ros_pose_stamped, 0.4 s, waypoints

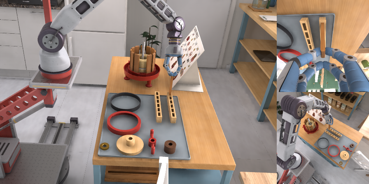R 849 -49 176, 0 -47 -89, 100 0 0, 3, tips 19 -9 146, 18 10 146, -18 4 145, -18 -5 145. Base. Camera 645 -1350 859, 2 85 -53, 100 1 5
pose: {position: {x: 0.8490, y: -0.0488, z: 0.1763}, orientation: {x: 0.686, y: 0.687, z: -0.168, w: 0.171}}
gripper: {position: 0.0029}
thumb: {thumb_x: 0.0187, thumb_y: -0.0089, thumb_z: 0.1457}
index: {index_x: 0.0184, index_y: 0.0100, index_z: 0.1462}
middle: {middle_x: -0.0184, middle_y: 0.0040, middle_z: 0.1450}
ring: {ring_x: -0.0184, ring_y: -0.0049, ring_z: 0.1449}
base: {forward: 0.0000, left: 0.0000, turn_left: 0.000}

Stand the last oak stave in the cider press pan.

pose: {position: {x: 0.8016, y: -0.0332, z: 0.2408}, orientation: {x: 0.827, y: 0.507, z: -0.206, w: 0.126}}
gripper: {position: 0.0004}
thumb: {thumb_x: 0.0186, thumb_y: 0.0228, thumb_z: 0.1242}
index: {index_x: 0.0184, index_y: -0.0347, index_z: 0.1124}
middle: {middle_x: -0.0184, middle_y: -0.0349, middle_z: 0.1126}
ring: {ring_x: -0.0184, ring_y: 0.0347, ring_z: 0.1121}
base: {forward: 0.0000, left: -0.0004, turn_left: 0.000}
